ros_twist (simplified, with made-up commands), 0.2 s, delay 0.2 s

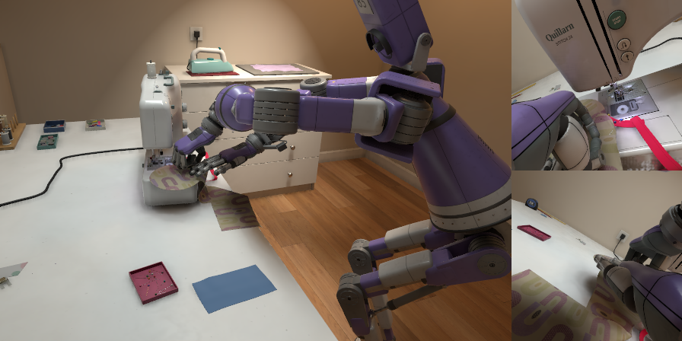R 527 235 785, 14 29 -95, 66 68 31, 29, tips 56 104 74, 27 143 96, 4 153 102, -18 145 97. L 641 261 822, 13 -6 -99, -59 -81 -3, 0, tips 18 -38 106, 19 -52 108, 7 -44 71, -10 -40 62. Camera 90 1083 1277, 34 -84 -42, -92 -40 4

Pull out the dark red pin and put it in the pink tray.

right_twist: {linear: {x: 0.000, y: 0.000, z: 0.000}, angular: {x: 0.00, y: 0.00, z: 0.00}}
right_gripper: {position: 0.027}
right_thumb: {thumb_x: 0.000, thumb_y: 0.000, thumb_z: 0.000}
right_index: {index_x: 0.000, index_y: 0.000, index_z: 0.000}
right_middle: {middle_x: 0.000, middle_y: 0.000, middle_z: 0.000}
right_ring: {ring_x: 0.000, ring_y: 0.000, ring_z: 0.000}
left_twist: {linear: {x: 0.002, y: 0.001, z: 0.006}, angular: {x: 0.02, y: -0.01, z: 0.00}}
left_gripper: {position: 0.000}
left_thumb: {thumb_x: 0.002, thumb_y: -0.005, thumb_z: -0.001}
left_index: {index_x: 0.005, index_y: 0.006, index_z: -0.003}
left_middle: {middle_x: 0.000, middle_y: 0.000, middle_z: -0.011}
left_ring: {ring_x: 0.000, ring_y: -0.003, ring_z: -0.005}
